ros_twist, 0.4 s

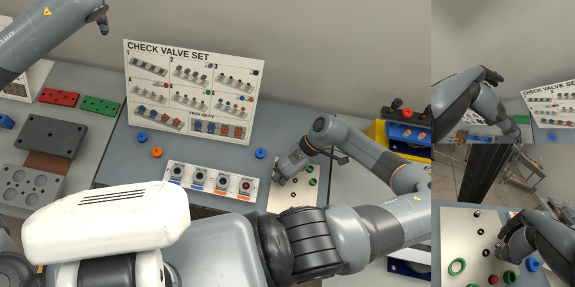R 313 -363 36, 0 0 -100, -34 94 0, 19, tips 17 29 123, 25 64 124, 6 64 124, -13 40 67. L 624 47 506, 0 0 -100, -100 0 0, 96, tips 17 13 122, 29 -106 123, 6 -107 125, -18 -107 121. Camera 24 -73 1032, 41 -9 -91, -21 -98 0

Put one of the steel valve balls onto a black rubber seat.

right_twist: {linear: {x: 0.001, y: 0.001, z: -0.025}, angular: {x: 0.00, y: 0.00, z: 0.00}}
right_gripper: {position: 0.006}
right_thumb: {thumb_x: 0.000, thumb_y: 0.010, thumb_z: 0.000}
right_index: {index_x: 0.001, index_y: -0.012, index_z: 0.002}
right_middle: {middle_x: 0.000, middle_y: -0.010, middle_z: 0.000}
right_ring: {ring_x: 0.000, ring_y: 0.000, ring_z: 0.000}
left_twist: {linear: {x: 0.000, y: 0.000, z: 0.000}, angular: {x: 0.00, y: 0.00, z: 0.00}}
left_gripper: {position: 0.096}
left_thumb: {thumb_x: 0.000, thumb_y: 0.000, thumb_z: 0.000}
left_index: {index_x: 0.000, index_y: 0.000, index_z: 0.000}
left_middle: {middle_x: 0.000, middle_y: 0.000, middle_z: 0.000}
left_ring: {ring_x: 0.000, ring_y: 0.000, ring_z: 0.000}
